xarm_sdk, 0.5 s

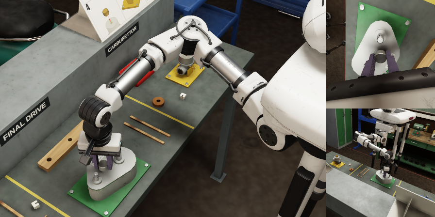R 604 313 931, 1 0 -100, 81 59 1, 28. Base. Camera 11 752 1919, 45 -53 -72, -76 -65 0
arm.set_servo_cartesian([604.5, 313.3, 930.5, 179.4, 0.4, 126.3])
arm.set_gripper_position(216)
base.move(0.0, 0.0, 0.0)

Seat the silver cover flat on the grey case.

arm.set_servo_cartesian([604.5, 313.4, 937.7, 179.4, 0.4, 126.3])
arm.set_gripper_position(309)
base.move(-0.1, 0.0, 0.0)
